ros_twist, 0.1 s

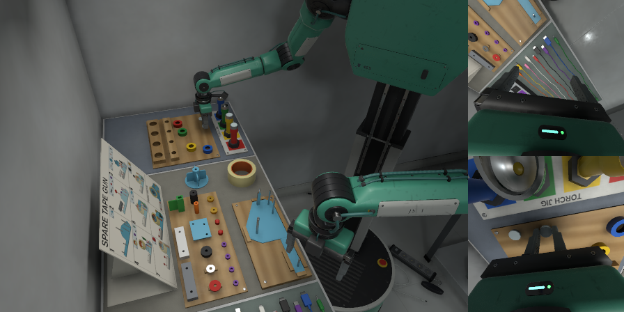R 143 -691 27, 0 0 -100, 65 76 0, 26. L 652 31 253, 0 0 -100, 0 100 0, 110. Base. Camera 1105 118 929, -62 -42 -66, -57 82 1

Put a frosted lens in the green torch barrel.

right_twist: {linear: {x: -0.029, y: 0.025, z: 0.224}, angular: {x: 0.00, y: 0.00, z: 0.00}}
right_gripper: {position: 0.020}
left_twist: {linear: {x: 0.000, y: 0.000, z: 0.000}, angular: {x: 0.00, y: 0.00, z: 0.00}}
left_gripper: {position: 0.110}
cmd_vel: {linear: {x: 0.000, y: 0.000}, angular: {z: 0.00}}
